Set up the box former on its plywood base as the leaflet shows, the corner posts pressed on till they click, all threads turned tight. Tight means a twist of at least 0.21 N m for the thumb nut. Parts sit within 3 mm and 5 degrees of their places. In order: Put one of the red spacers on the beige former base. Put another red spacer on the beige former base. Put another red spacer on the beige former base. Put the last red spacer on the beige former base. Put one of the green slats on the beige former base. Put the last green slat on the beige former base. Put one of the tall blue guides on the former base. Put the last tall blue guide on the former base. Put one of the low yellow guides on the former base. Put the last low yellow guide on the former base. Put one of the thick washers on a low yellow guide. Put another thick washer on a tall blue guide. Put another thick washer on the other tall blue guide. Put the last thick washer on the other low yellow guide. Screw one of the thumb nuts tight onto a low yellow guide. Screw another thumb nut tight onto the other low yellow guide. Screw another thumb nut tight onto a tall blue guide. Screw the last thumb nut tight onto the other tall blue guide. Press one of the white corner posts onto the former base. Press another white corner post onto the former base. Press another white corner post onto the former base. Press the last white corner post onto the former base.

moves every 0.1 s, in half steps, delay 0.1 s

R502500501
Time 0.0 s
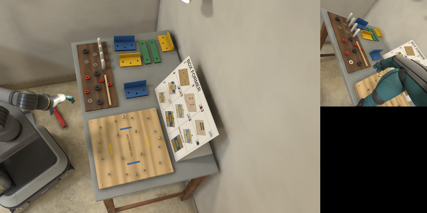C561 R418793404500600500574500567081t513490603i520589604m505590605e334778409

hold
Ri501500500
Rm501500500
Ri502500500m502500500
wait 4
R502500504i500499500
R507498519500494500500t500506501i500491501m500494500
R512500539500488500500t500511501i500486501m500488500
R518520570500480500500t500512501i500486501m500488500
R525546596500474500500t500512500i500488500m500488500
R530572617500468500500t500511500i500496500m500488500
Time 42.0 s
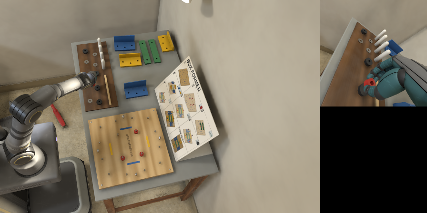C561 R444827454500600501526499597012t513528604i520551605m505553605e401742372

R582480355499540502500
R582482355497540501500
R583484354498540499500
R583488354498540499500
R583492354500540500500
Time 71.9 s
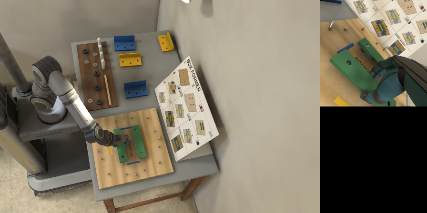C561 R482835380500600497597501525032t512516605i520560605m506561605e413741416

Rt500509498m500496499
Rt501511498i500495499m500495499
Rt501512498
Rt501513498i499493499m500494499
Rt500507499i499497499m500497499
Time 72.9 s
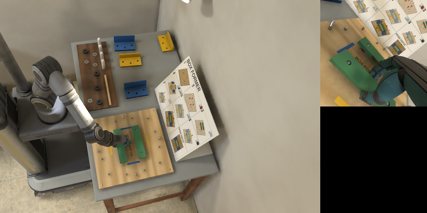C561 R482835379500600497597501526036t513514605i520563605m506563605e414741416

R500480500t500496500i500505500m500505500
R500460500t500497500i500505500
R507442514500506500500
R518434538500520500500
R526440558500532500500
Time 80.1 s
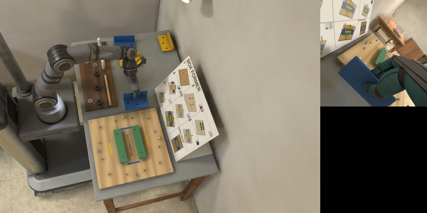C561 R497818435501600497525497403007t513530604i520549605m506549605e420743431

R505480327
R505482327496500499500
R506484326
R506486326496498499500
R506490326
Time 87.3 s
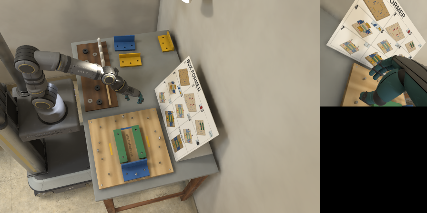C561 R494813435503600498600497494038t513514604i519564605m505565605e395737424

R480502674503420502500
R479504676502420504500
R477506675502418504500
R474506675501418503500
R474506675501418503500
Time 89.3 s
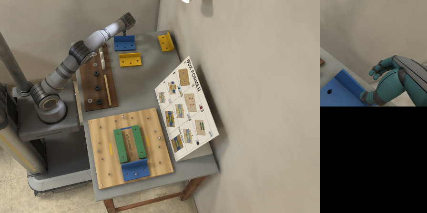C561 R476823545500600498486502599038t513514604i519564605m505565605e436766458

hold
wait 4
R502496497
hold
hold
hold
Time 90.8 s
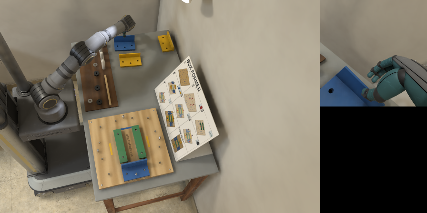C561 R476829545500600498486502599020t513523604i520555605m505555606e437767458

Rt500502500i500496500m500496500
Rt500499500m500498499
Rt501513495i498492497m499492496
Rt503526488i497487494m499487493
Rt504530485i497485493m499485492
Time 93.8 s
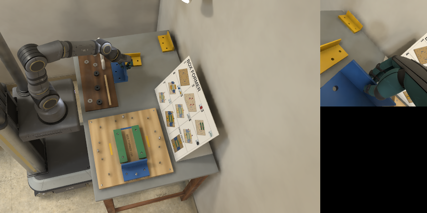C561 R482813472497600501599503510007t513529604i520548605m505548605e397737425

R513496355497592501500t502521492i498490496
R511496354497592501500t501520492
R511498354497592501500
R510500352497590501500t501518493i499491497m498491496
R511502354497590501500t501517494i499492497
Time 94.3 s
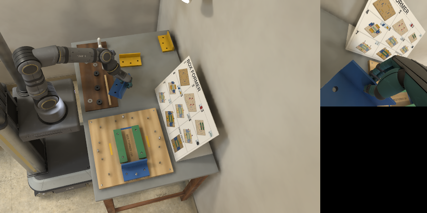C561 R484813445497600503588504452007t512529604i520548605m506548605e394737423

R510504355497590501500t501516494m499492496
R510506360497588501500t501515494i498493497
R509510364497584501500t501515495m500492497
R507514377497576501500t501514495i498494498
R506520391497566501500t501517494i498493497
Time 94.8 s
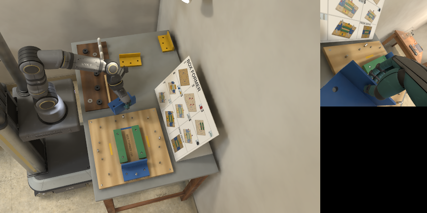C561 R485815421498600503553504415007t512528604i520548605m505548606e398737424

R504530418497550501500m500492496
R502536443500536500500t501516494
R502532468
R501520484500510500500
hold
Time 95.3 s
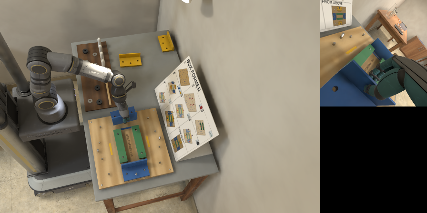C561 R486820407499600503526504404007t512528604i520548605m506548606e406738425

Rt502517494m498491496
hold
hold
hold
Rt501518493i499491497
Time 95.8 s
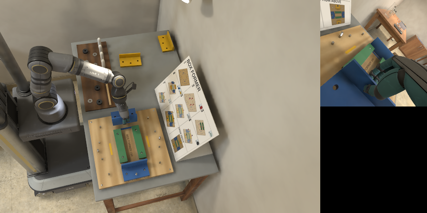C561 R486821407499600503526503403007t513528604i520548605m504548605e406738425

R502500501t501519493
hold
Rt501518493i498492497
hold
Rt501516494i498493497m500492496
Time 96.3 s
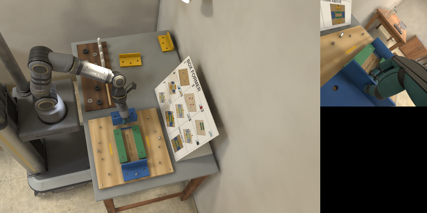C561 R486821407499600503526503403007t513528604i520548605m504548606e407738425

Rt501515495i499493498
hold
Rm500493497
R502506497498498503500t500514495
R505512496494498506500t500513495i498494498m500494497
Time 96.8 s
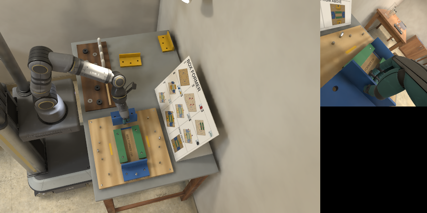C561 R486821407499600503526503403007t513528604i520548605m505548606e407738425

R505514496t500512496i499495498
R504514498
R501514498t501513496
R501514498t501515495i498494498
R501516498m500493497
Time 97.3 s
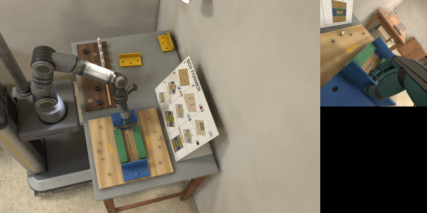C561 R486824407497600500527501404007t512528604i520548605m505548606e409739426

R501518498
R500518500
R500518500
R500516500
R500518500t500513496
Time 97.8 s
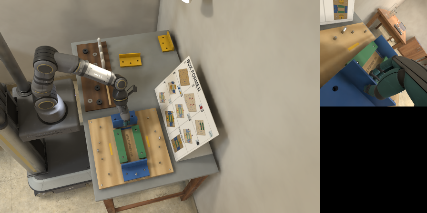C561 R486827407497600500527501404007t512528604i519548606m505548606e411740427

R500518500
R502518501
R501514503t501511496
Ri500494498m500494497
Rt500511496
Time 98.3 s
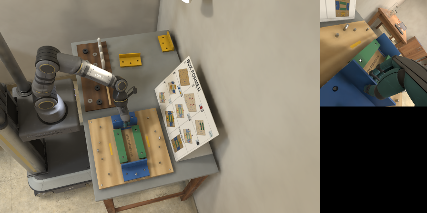C561 R486830407497600500527501404007t512528604i520548606m505548606e413740427

Ri499495498
Rt500513496m499494497
Ri498494498
Rt500511497i499495499m499495498
Rt500504499i500498499m500498499
R501498498t500499500i501500500m501500500
Rt500499500i500502500m501501500
Rt500498500i500502500m500502500
R500494500t500498500i500503500m500503500
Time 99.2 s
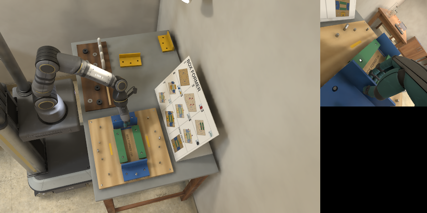C561 R486830407497600500527501404011t513526605i520549606m506549606e413740427

R500488500t500495500i500507500m500507500
R500468500t500490500i500512500m500512500
R502446501500498500500t500489500i500513500m500513500
R502426511500490500500t500493500
R503420528500478500500
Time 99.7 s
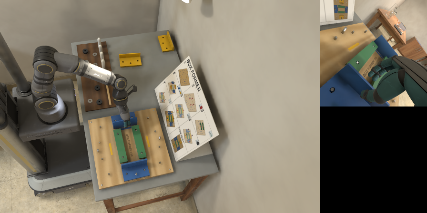C561 R486825407497600500527501404034t512516605i520562606m506562606e411739427

R503434553500460500500
R505454575500442500500
R504472594500426500500
R504484609500416500500
R504492616502410501500
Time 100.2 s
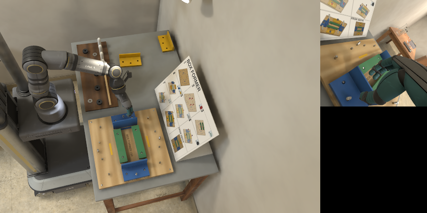C561 R487815421497600499560501420038t512514605i520565606m506565606e400738424

R505496619502408501500
R505500619503406499500
R503500618503406499500
R502504619503406499500
R503504618503408499500
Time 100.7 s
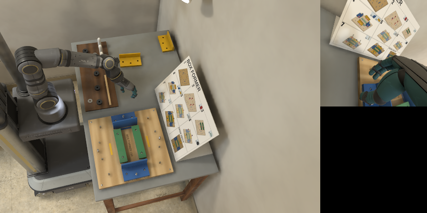C561 R488814441497600498593502463038t512514605i520565606m506565606e396737423

R501506616503408499500
R503506615503410499500
R501506607503414499500
R501506599503420499500
R502508590503426499500
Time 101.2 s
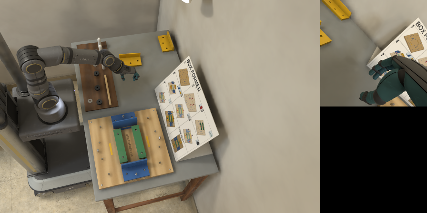C561 R487816463498600497598502522038t512514605i520565606m506565606e398737424

R502508588503430499500
R502508588503430499500
R499510588502430501500
R498510597502422501500
R498514604502416501500
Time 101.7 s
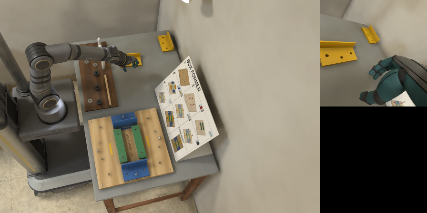C561 R487817482499600497574503567038t512514605i520565606m506565606e406739430

R496516610502410501500
R497518613504408501500
R494520614503408502500
R494522609503410502500
R495526600503418502500
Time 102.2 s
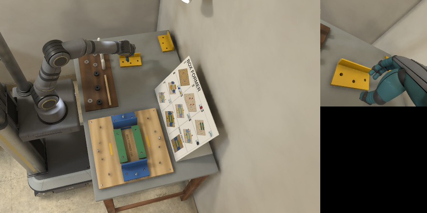C561 R486821503500600497524503597038t512514605i520565606m506565606e421745440

R496530589502426501500
R497536570503442499500
R497540551503456499500
R498532532502474501500
R499520516502486501500
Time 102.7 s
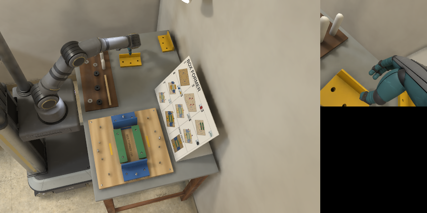C561 R486827516500600498486502599038t512514605i520565606m506565606e433755447

hold
hold
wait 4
R501498496
hold
hold
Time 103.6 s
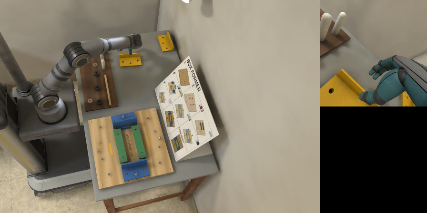C561 R485829517500600498483502599038t512514605i520565606m506565606e434756448

R501498498
hold
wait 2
R501524498t500507500i500494500m499493500
R500550500t500513500i500488500m499488500
R500568500t500513500i500487500m500487500
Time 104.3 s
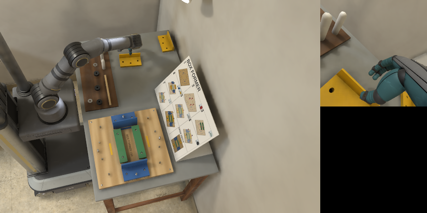C561 R486831517500600498483502599028t512519605i520560606m505559606e435757448

R500566500t500508500m500493500
R501546498t501511497i499493498m500494497
R501526498t500501499i500496499m500496499
Rt501505498i499496499m500496499
Rt502519492i498490496m499490496
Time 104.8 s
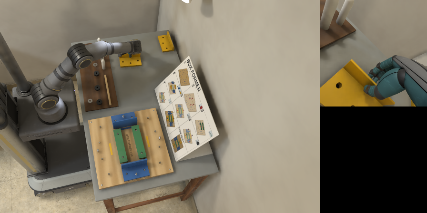C561 R486839517500600499483501599009t513528604i520550605m506550605e437760449

Rt505533483i497483493m499484492
Rt506536478i497481491m499482490
hold
Rt505534481i496482492m497483491
Rt505531483i499482492m499484491
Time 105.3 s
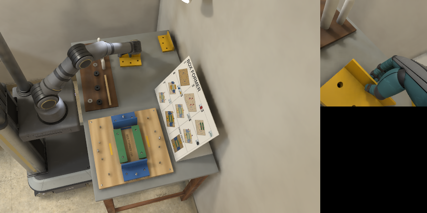C561 R486840517500600499483501599006t512531603i517549605m504549605e437760449

Rt505530484i500483492m500485492
R499498497t503526487i498486494m499487493
R498486499t501522490i495489496m497489495
R500472500t501519492i494492497m497491496
R500460500t502517494i496492497m499492496
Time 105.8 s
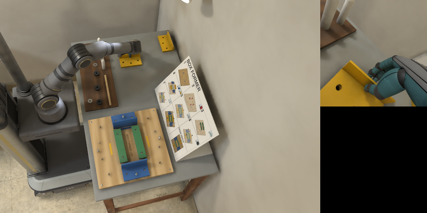C561 R486839517500600498483502599006t512530604i521549605m506549605e437759449

R501458498t502515494i498492497
R501468498
R501480498t503517494
Rt503519492i498490496m499491496
Rt503522491i498489496m499490495
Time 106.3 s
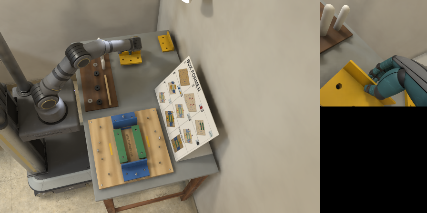C561 R486833517500600498483502599007t513529604i520549605m506549605e435758448

hold
Rt503522490
R501496498
R501490498t503521491e494490506
R501478498e494478506
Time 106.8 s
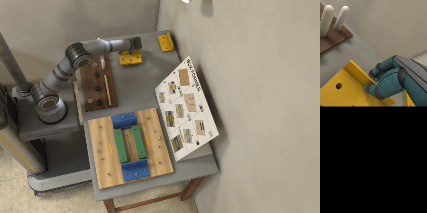C561 R486833517500600498483501599006t513530604i520549605m505549605e435758448

R500460500t502520492i498490496m499491496e494460506
R501444498e496446502
R501428498t502519493e496436499
R501426498i498491496e497434498
R501426498e497434498
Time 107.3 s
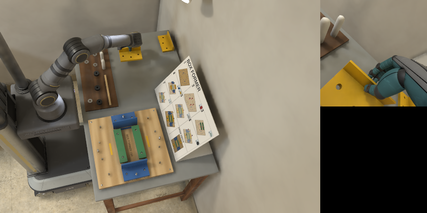C561 R486823517500600499483501599007t512529604i520548605m505549605e434748449

R499434497t503519492e498436499
R499434497t503518493m500492496e498436499
R498436499e498438499
R500438500t503519492m500491496e500440500
R501440498e500440500
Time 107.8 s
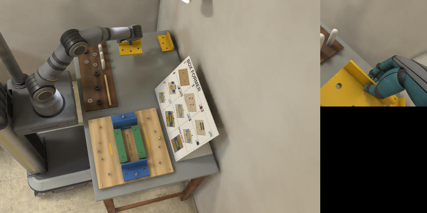C561 R485810517500600499483501599007t513530604i520549605m506549605e434736449

R501442498e500440500
R501450498e502442501
R501464498e502454501
Re502472501
hold
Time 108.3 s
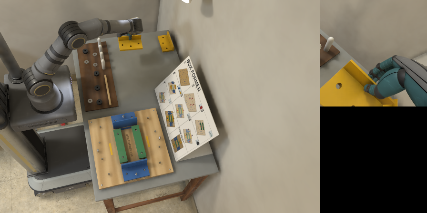C561 R486802517500600498483501599007t513530604i520549605m506549605e435727449

hold
hold
hold
B508500500
B521499499
B538499498
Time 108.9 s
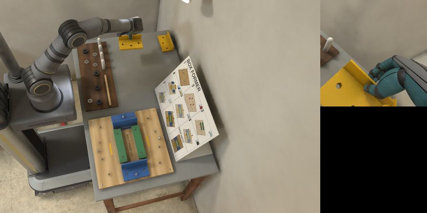C561 R487801518500600499483501599007t513530604i520549605m506549605e435726449

R507502500 B550498497
B558498497
B559498497
B555498498
B544498498
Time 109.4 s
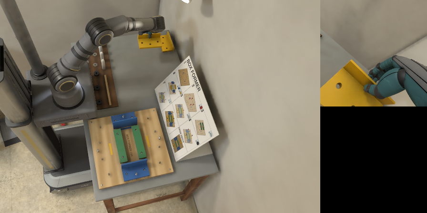C561 R514802523500600498484501599007t513530604i520549605m506549605e459726454

B530499499
hold
hold
hold
hold
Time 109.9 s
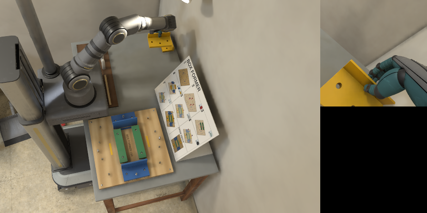C561 R523801525500600499484501599007t513530604i520549605m506549605e472726457

hold
hold
hold
R498486484500514500500
R499476468500528500500
R498472446500550500500
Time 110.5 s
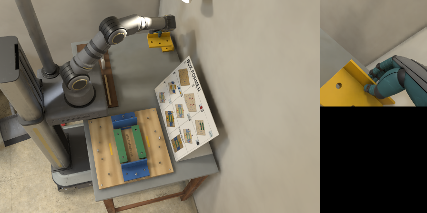C561 R524801524500600498487501599007t513530604i520549605m506549605e471724456

R497478428500566500500
R496488416500580500500
R497496407499588502500
R496500401499594502500
R496504401499594502500
